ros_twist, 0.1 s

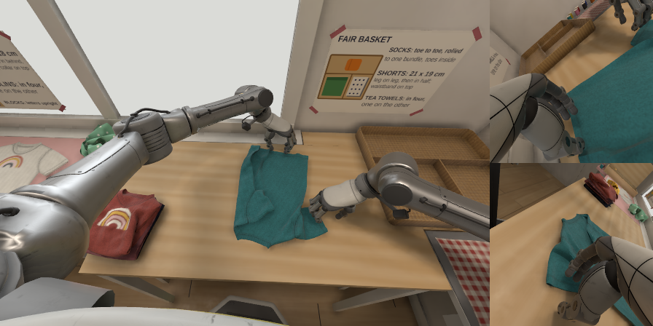R 440 -199 882, 1 -7 -100, -14 99 -7, 42, tips 14 22 134, 25 79 135, 7 80 135, -11 81 131. L 692 -34 885, -1 -7 -100, 3 100 -7, 38, tips 14 -24 134, 25 -78 135, 6 -78 136, -11 -78 131. Base. Head 9 52. Camera 131 10 1494, 61 9 -79, 15 -99 0

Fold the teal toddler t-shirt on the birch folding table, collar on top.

right_twist: {linear: {x: -0.011, y: 0.038, z: 0.011}, angular: {x: 0.16, y: 0.02, z: -0.02}}
right_gripper: {position: 0.042}
right_thumb: {thumb_x: 0.000, thumb_y: 0.000, thumb_z: 0.000}
right_index: {index_x: 0.000, index_y: 0.000, index_z: 0.000}
right_middle: {middle_x: 0.000, middle_y: 0.000, middle_z: 0.000}
right_ring: {ring_x: 0.000, ring_y: 0.000, ring_z: 0.000}
left_twist: {linear: {x: -0.013, y: -0.124, z: 0.019}, angular: {x: 0.00, y: 0.00, z: 0.00}}
left_gripper: {position: 0.038}
left_thumb: {thumb_x: 0.000, thumb_y: 0.000, thumb_z: 0.000}
left_index: {index_x: 0.000, index_y: 0.000, index_z: 0.000}
left_middle: {middle_x: 0.000, middle_y: 0.000, middle_z: 0.000}
left_ring: {ring_x: 0.000, ring_y: 0.000, ring_z: 0.000}
cmd_vel: {linear: {x: 0.000, y: 0.000}, angular: {z: 0.00}}
head: {pan: 0.00, tilt: 0.00}
